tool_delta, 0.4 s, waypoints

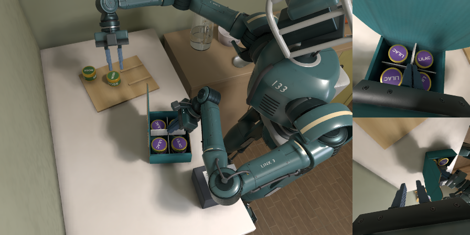R -186 729 758, 11 81 -57, 98 0 19, 26. L 14 887 604, -58 81 -5, -7 1 100, 2. Base. Camera 961, 3 80 59, 100 -4 0

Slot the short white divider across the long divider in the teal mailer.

R500500500 L491500513500500500498
